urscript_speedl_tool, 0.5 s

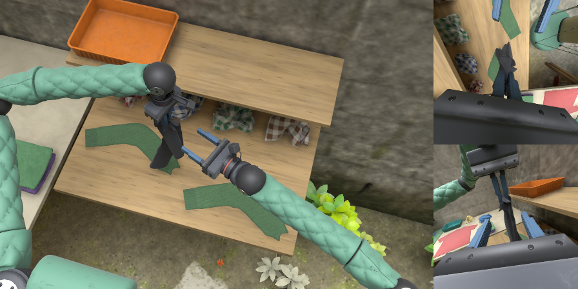R -62 1305 694, -80 0 60, 60 0 80, 65. L -143 1282 754, 0 100 0, -60 0 -80, 7. Base. Camera 1705, 0 89 46, 100 -1 0

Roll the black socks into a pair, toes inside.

speedl(in_tool([0.000, 0.000, 0.000, 0.00, 0.00, 0.00]), a=5) # right
rq_move(105) # right
speedl(in_tool([0.000, 0.000, 0.000, 0.00, 0.00, 0.00]), a=5) # left
rq_move(243) # left
set_base([0.000, 0.000, 0.000])
